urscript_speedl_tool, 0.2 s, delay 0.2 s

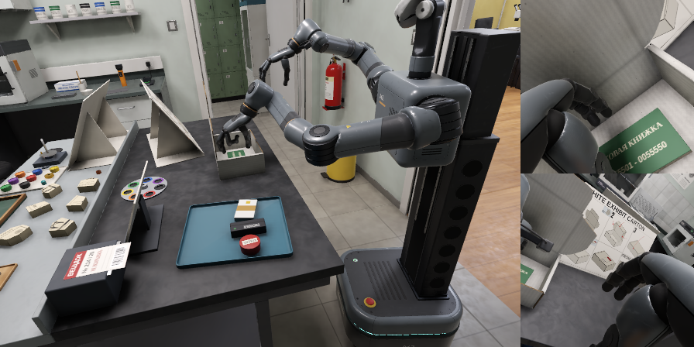R 38 253 1225, -20 98 0, -98 -20 2, 73, tips 17 2 124, 28 91 125, 6 92 125, -17 92 121. L -128 439 1014, 0 100 0, 98 0 21, 76, tips 16 0 124, 28 -93 125, 6 -93 125, -13 -40 66. Base. Camera 500, -4 48 87, 100 8 0

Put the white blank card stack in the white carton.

speedl(in_tool([0.002, 0.002, -0.003, 0.00, 0.00, 0.00]), a=5) # right
rq_move(61) # right
set_thumb([0.000, 0.000, 0.000]) # right
set_index([0.000, 0.000, 0.000]) # right
set_middle([0.000, 0.000, 0.000]) # right
set_ring([0.000, 0.000, 0.000]) # right
speedl(in_tool([-0.218, 0.000, -0.048, 0.00, 0.02, 0.19]), a=5) # left
rq_move(88) # left
set_thumb([-0.001, -0.006, -0.004]) # left
set_index([-0.001, 0.006, -0.004]) # left
set_middle([0.000, 0.007, 0.000]) # left
set_ring([0.001, 0.000, -0.004]) # left
set_base([0.000, 0.000, 0.00])
